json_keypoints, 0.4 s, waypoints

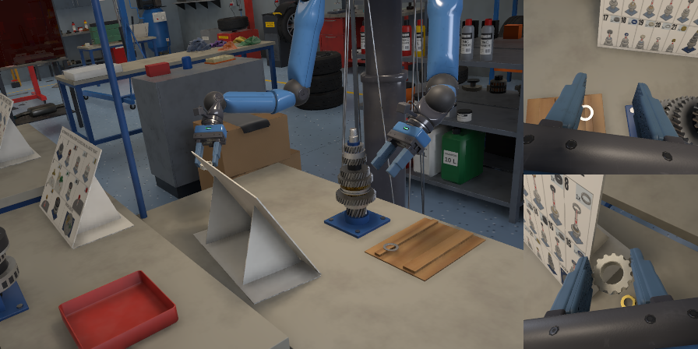R 561 -460 204, 75 12 -64, 16 -99 0, 45. L 628 87 228, 52 -56 -64, -74 -67 0, 55. Base. Camera 1784 224 695, -86 -35 -37, -34 93 -11
{"right": {"points": [470.6, -474.0, 281.1, 556.2, -427.7, 203.7, 566.3, -492.0, 203.8]}, "left": {"points": [565.8, 154.3, 305.1, 600.5, 61.2, 228.0, 655.9, 111.8, 228.3]}, "base": [0.0, 0.0, 0.000]}

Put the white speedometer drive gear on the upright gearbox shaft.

{"right": {"points": [444.2, -375.2, 333.5, 508.8, -304.4, 256.6, 536.5, -349.6, 256.6]}, "left": {"points": [565.7, 154.4, 305.3, 600.5, 61.3, 228.3, 655.8, 111.9, 228.5]}}
